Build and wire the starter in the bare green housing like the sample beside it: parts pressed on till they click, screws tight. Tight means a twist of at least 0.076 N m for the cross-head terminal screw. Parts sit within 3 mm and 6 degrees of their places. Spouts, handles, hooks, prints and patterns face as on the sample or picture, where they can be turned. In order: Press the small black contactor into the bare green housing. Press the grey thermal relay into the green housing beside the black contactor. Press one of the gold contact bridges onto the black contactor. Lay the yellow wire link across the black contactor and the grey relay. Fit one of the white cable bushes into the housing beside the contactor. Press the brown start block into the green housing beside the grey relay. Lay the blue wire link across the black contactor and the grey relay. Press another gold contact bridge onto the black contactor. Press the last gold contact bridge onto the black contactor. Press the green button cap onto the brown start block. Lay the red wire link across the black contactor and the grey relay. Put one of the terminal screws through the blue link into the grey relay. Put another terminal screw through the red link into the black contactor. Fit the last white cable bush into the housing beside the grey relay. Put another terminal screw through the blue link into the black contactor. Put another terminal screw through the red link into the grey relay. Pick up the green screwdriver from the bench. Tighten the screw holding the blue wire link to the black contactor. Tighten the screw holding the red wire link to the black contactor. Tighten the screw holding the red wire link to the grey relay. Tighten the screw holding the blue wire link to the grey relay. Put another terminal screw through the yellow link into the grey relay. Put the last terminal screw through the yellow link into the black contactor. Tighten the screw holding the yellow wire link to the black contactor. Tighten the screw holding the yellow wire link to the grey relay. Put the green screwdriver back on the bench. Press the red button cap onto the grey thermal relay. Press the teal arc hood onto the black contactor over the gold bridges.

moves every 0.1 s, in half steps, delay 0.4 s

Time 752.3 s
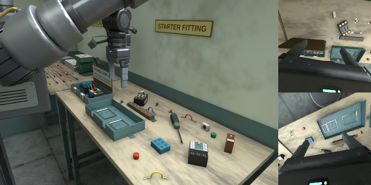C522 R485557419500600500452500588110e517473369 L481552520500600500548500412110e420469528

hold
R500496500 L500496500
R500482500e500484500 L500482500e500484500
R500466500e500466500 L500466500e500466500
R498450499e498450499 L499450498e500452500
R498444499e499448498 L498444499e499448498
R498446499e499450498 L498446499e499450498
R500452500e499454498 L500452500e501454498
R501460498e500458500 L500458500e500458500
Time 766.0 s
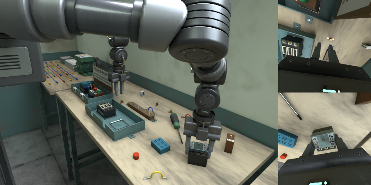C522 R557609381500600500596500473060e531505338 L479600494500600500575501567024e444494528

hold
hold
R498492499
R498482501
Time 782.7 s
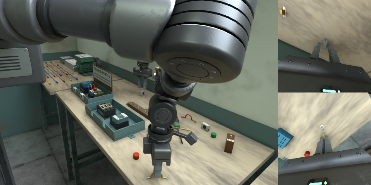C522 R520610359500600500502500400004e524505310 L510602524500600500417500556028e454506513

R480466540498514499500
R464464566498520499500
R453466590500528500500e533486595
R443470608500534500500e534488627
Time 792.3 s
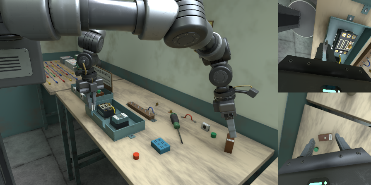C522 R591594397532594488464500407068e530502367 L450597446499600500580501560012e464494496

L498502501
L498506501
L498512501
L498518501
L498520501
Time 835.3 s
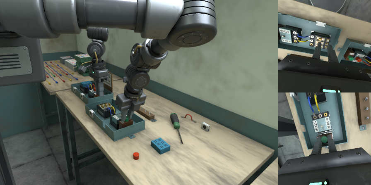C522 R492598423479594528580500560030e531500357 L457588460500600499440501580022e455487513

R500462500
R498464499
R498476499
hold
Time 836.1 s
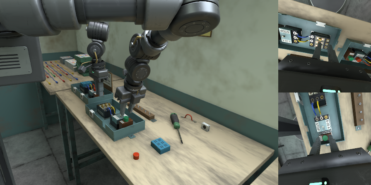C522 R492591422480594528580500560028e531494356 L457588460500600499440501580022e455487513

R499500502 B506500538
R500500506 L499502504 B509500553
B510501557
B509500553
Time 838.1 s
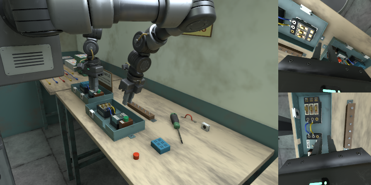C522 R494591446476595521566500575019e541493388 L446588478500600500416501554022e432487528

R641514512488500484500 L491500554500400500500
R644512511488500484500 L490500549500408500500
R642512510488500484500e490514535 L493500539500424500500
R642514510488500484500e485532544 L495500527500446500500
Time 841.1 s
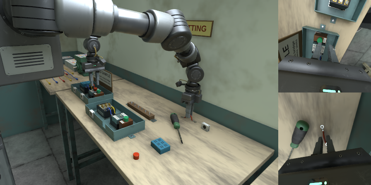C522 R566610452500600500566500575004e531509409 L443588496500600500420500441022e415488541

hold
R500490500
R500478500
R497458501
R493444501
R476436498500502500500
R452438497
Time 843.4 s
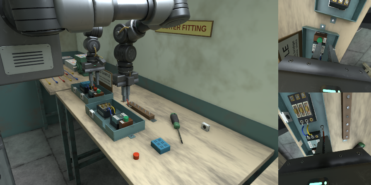C522 R485590449500600500579500561004e528493416 L443588496500600500420500441022e416488541

R500512500
hold
hold
hold
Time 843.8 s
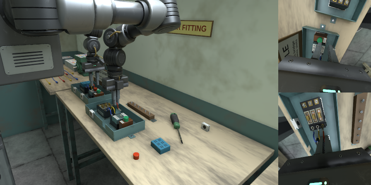C522 R478595448500600500580500560004e524499420 L443588496500600500420500441022e416488541

R501504498
R502508496501500498500
R502512496
R501514498
R500512500
R500508500
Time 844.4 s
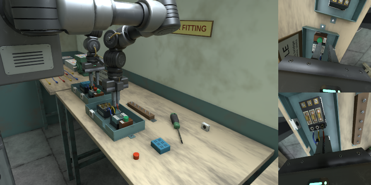C522 R479596448500600500580500560004e525500420 L443588496500600500420500441022e416488541

R500504500
hold
hold
hold
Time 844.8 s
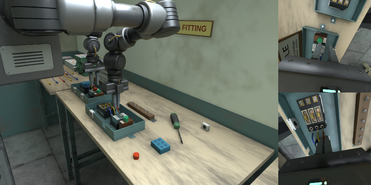C522 R479598448501600500580499560004e524501420 L443588496500600500420500441022e416488541

hold
R500500500500500500510
R500500500500500500505
hold
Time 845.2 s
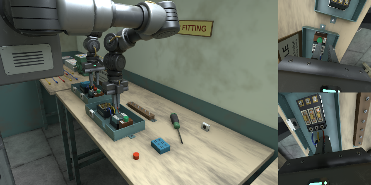C522 R479599448500600500580499560004e524502420 L443588496500600500420500441022e416488541

hold
R500500500
hold
R500496500
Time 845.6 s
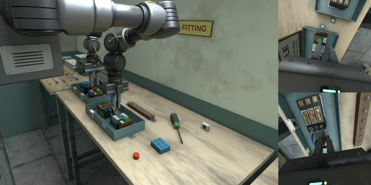C522 R479599448500600500580499560014e524502420 L443588496500600500420500441022e416488541

R500486500
R500470500
R502452501
R511446506
R525452516
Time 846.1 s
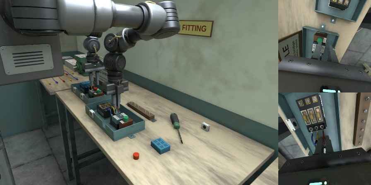C522 R479598448500600500580499560008e525501420 L443588496500600500420500441022e416488541

R547476527500500500511
R568506543e515494481
R587534554e509514487
R597552561
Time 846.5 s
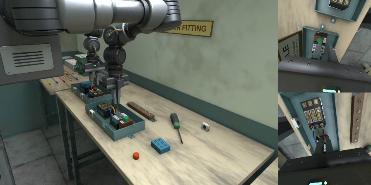C522 R480589449500600501580499560008e526493418 L443588496500600500420500441022e416488541

R592556556500500500500
R576554545
R553542533
R528530520
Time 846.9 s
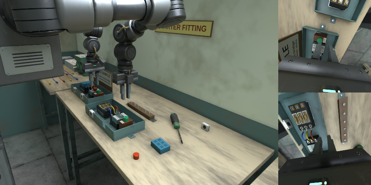C522 R494591458500600500580500560019e528495416 L443588496500600500420500441022e415488541

R513518509
hold
hold
hold
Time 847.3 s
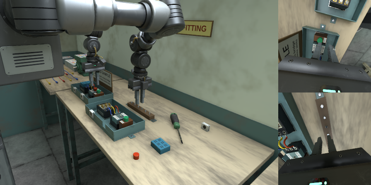C522 R508601466500600500580500560019e527501417 L443588496500600500420500441022e416488541

R500506500
R500512500
R500520500
R500522500
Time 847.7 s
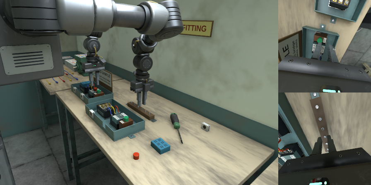C522 R509603467500600500580500560019e526502417 L443588496500600500420500441022e416488541

R500518500
R500512500
hold
hold
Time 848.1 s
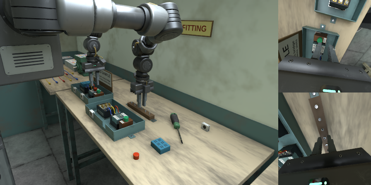C522 R509606467500600500580499560019e526504418 L443588496500600500420500441022e415488541

hold
R497498501500500500482
hold
hold
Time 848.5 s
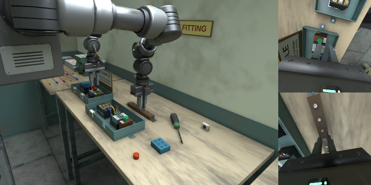C522 R509608467500600500580499560019e526505418 L443588496500600500420500441022e415488541

R500500500
hold
hold
R500494500
R500484500
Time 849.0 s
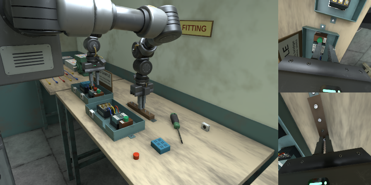C522 R509607467500600500580499560008e526505418 L443588496500600500420500441022e415488541

R499470497
R495460493
R481452481
R465448468
R444452447
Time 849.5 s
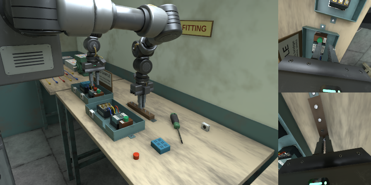C522 R509605467500600501580499560008e526503418 L443588496500600500420500441022e415488541

R430458433
R415464418e507474488
R409468412
R413476417
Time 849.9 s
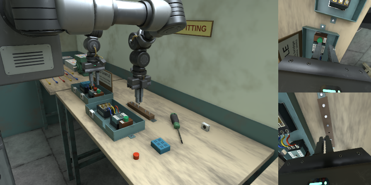C522 R502595461501600501580499559008e529497414 L443588496500600500420500441022e415488541

R423486427
R438506442
R457526458
R476540478
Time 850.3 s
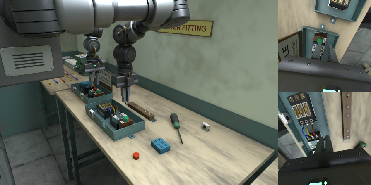C522 R486589445501600501580499560008e529493413 L443588496500600500420500441022e415488541

R490544493
R498536499
R500524500
hold
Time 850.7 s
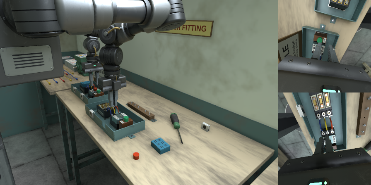C522 R476592436500600500580499560008e527498417 L443588496500600500420500441022e415488541

hold
R500500500
hold
hold
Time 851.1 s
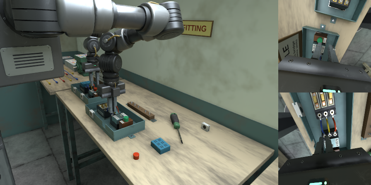C522 R476598436500600500580500560008e527503417 L443588496500600500420500441022e415488541

R500504500
R500506500
R500512500
R500514500
R500514500
R500510500
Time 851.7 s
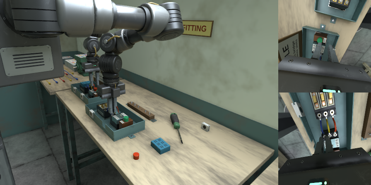C522 R476598436500600500580500559008e527503417 L443588496500600500420500441022e415488541

hold
hold
hold
R500500500500500500510
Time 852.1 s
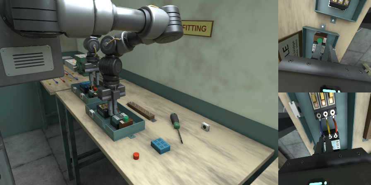C522 R476601436500600500580500560008e527506417 L443588496500600500420500441022e415488541

R500500500500500500505
hold
hold
R500494500 L500496500499498502496
R500486500 L502488501
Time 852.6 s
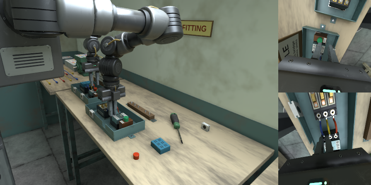C522 R476601436500600500580500560015e527506417 L443588496500600500420500441022e415488541

R504472500500504500500 L514484499
R512462499500510500500e506458494 L535486494
R529458497502526501500 L565498485
R553462499505546503500 L594512478
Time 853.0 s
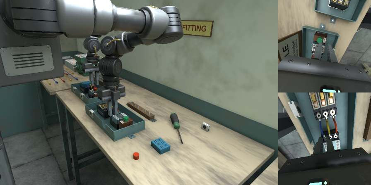C522 R476600436500600500580500559013e527505417 L443587496500600500420499440018e415487541

R579478497508570502515 L614530473e577522441
R604492497510590503500 L629538472e584530429
R618504495511604501500 L632544471e584538420
R626506497513608498500 L629546472e579540416
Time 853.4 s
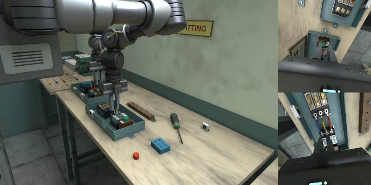C522 R481592436500600502589499545013e531497411 L454586494500600500420499440018e423487536

R629508497512612495500 L616548474
R629508497513612493500 L595544479501500498500
R628510494511612492500 L567536486
R629510492510612490500 L539526491
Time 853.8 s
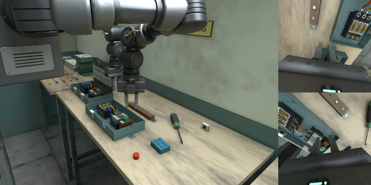C522 R503592435503600508598499480028e540496391 L480595488499600499420499440018e439493521

R629510492507610488500e504502488 L517516498
R626508493505610487500
R626506493501612485500
R624508489499610486500e490506544
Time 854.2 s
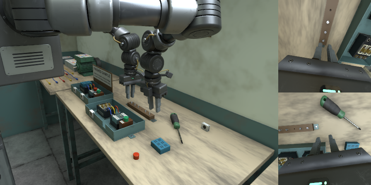C522 R529594434514599509556500417028e543498379 L495602485499600500420499440018e448501508

R623510487498608487500e485504567
R620512487496608486500e475514575
R602512491494594490500e467522591
R579516493493576492500e460534595
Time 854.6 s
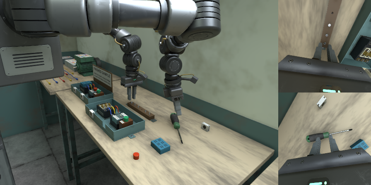C522 R554596432525597495483499401028e543500383 L495603485499600500420499440018e448502508

R556512498495554493500
R530512500497530496500
R512508502499512497500
hold
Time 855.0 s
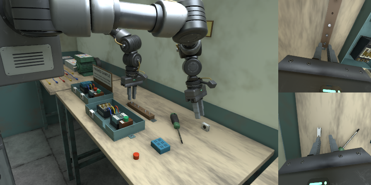C522 R576598429521595476426499432028e537503399 L495603485499600500420500440018e448501508

hold
hold
hold
R500500500
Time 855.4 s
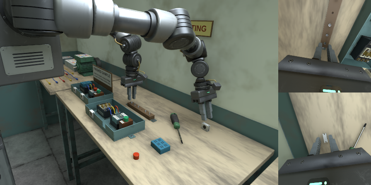C522 R580600429520594472417500444028e533508406 L495603485499600500420500440018e448501508

L500504500
L500508500
L500516500
L498522499
L498522499
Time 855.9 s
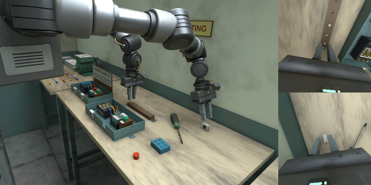C522 R580600429520594472418500443028e533508406 L495603485499600500420500440018e448502507

L498516499
hold
L501502498
hold
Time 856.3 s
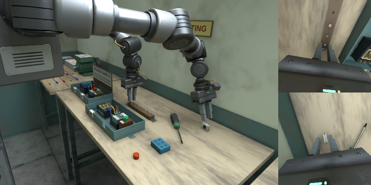C522 R580600429520594472418500443028e533508406 L495606485499600500420499440018e448504507

L500500500500500500482
hold
hold
hold
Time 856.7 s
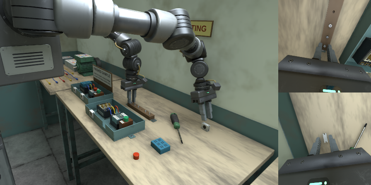C522 R580600429520594472418500443028e533508406 L495608485500600500420500440018e448505506

hold
hold
L498494499
L498484499
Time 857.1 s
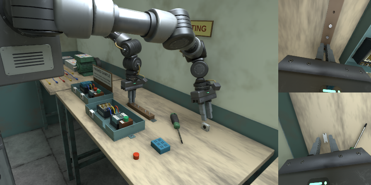C522 R580600429520594472418500443028e533508406 L495608485499600500420500440008e448505506

L499472497
L497462494
L484458480
L472458464
L454466441e497472505
L441476420e504480497
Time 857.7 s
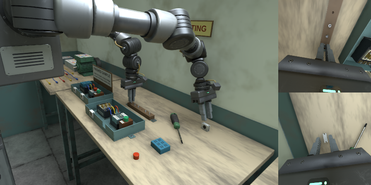C522 R580600429520594472418500443028e533508406 L495604485500600500420500440008e448502508

L430488406
L430496406
L441506420
L455508440
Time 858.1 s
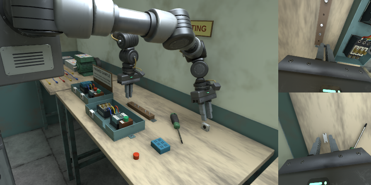C522 R580601429520594472418500443028e533508406 L488597476500600500420500440008e447497509

L471510462
L484510480
hold
hold
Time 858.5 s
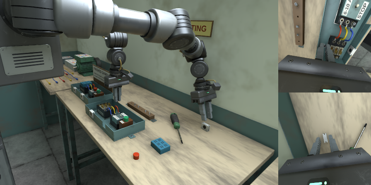C522 R580600429520594472418500443028e533508406 L476596459500600500420500440008e450499505

L500500500
hold
L500500500
L500502500
